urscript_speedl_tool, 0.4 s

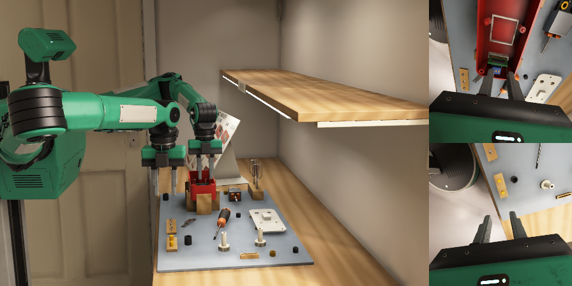R -136 393 1220, 0 100 1, 100 0 -3, 36. L -34 442 1538, 0 99 -13, 99 1 10, 26. Base. Camera 577, 0 21 98, 100 1 0

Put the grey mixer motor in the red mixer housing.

speedl(in_tool([0.001, 0.001, 0.000, 0.00, 0.00, 0.00]), a=5) # right
rq_move(172) # right
speedl(in_tool([0.133, 0.143, -0.032, 0.00, 0.18, 0.09]), a=5) # left
rq_move(109) # left
set_base([0.000, 0.000, 0.000])
